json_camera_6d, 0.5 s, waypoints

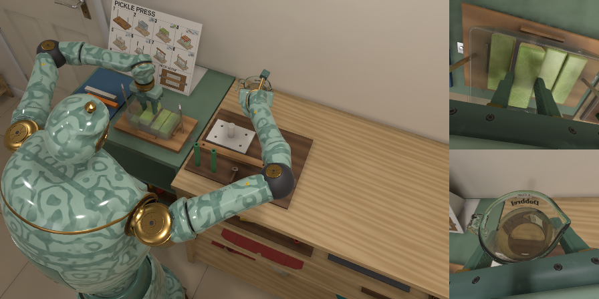R 112 -202 1290, 9 -31 95, 99 11 -5, 85. L -285 -155 1379, -4 60 80, 92 34 -21, 35. Base. Camera 1123, 2 -59 -81
{"right": {"position": [0.112, -0.202, 1.290], "rotation": [0.090, -0.944, -0.318, 0.992, 0.112, -0.053], "gripper": 0.085}, "left": {"position": [-0.285, -0.155, 1.379], "rotation": [0.394, -0.728, 0.560, 0.918, 0.337, -0.208], "gripper": 0.035}, "base": [0.000, 0.000, 0.000]}

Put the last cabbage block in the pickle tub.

{"right": {"position": [0.112, -0.202, 1.288], "rotation": [0.090, -0.943, -0.320, 0.992, 0.112, -0.053], "gripper": 0.075}, "left": {"position": [-0.286, -0.139, 1.400], "rotation": [0.394, -0.730, 0.559, 0.918, 0.336, -0.209], "gripper": 0.025}, "base": [0.000, 0.000, 0.000]}
